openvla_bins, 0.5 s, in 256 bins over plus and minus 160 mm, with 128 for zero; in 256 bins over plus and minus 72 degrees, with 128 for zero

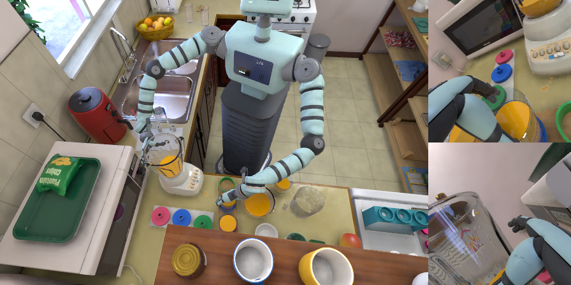R -248 49 1019, 87 38 -32, -49 67 -55, 81, tips 13 -31 89, 18 110 90, 3 110 91. L 57 249 1015, -4 36 93, 90 -39 18, 81, tips 12 14 102, 18 -87 105, 3 -81 106. Base. Camera 2026, -5 -52 -85

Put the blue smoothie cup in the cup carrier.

128 128 128 128 128 128 255 128 128 128 128 128 128 128 128 128 128 128 128 128 128 128 255 127 137 123 128 112 119 128 116 124 128 128 128
